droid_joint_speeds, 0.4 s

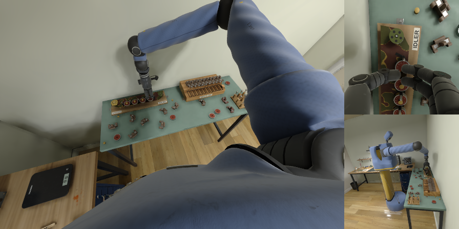R joints 96 21 -111 99 -71 3 -12, 743 -20 879, 0 0 -100, -100 0 0, 0, tips 0 -14 159, 15 9 160, -15 10 160. Torso joints 729. Base. Head -16 57. Camera 125 -23 1531, 52 -15 -84, -27 -96 0

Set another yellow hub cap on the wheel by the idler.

[-0.03, -0.01, -0.01, -0.01, 0.02, -0.03, -0.01, 1.00, 0.000, 0.000, 0.000, 0.000, 0.000, 0.000, 0.000, 0.000, 0.000, 0.000, 0.000, 0.000, 0.000, 0.00, 0.00]
